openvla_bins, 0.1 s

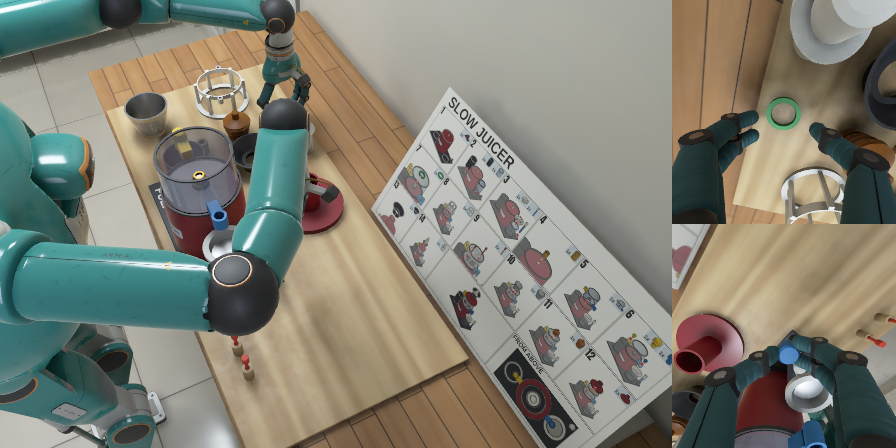R -74 8 1095, 0 65 76, -34 72 -61, 13, tips 0 -12 145, 12 17 146, -12 19 146. L -115 -262 1439, 0 62 78, -74 52 -42, 56, tips 0 37 145, 12 -36 146, -12 -36 146. Base. Camera 1007, 0 -63 -78

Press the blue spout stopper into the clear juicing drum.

116 120 119 128 132 131 0 128 130 127 128 127 127 128 127 126 128 128 128 128 128 128 114 128 128 128 128 128 128 128 128 128 128 128 128
